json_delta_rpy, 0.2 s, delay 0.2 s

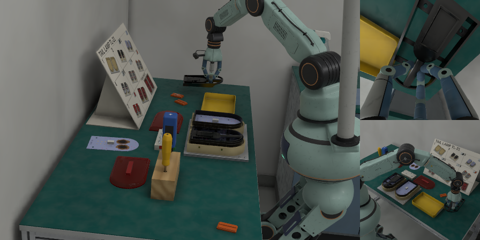R 369 -504 79, 0 -1 -100, 3 -100 1, 11, tips 0 -23 149, 7 6 146, -6 6 146. Base. Camera 321 1789 871, 7 -91 -40, -99 -10 6

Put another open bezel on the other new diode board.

{"arm": {"position": {"x": -10.0, "y": 46.1, "z": 5.2}, "grip": 0.00}}
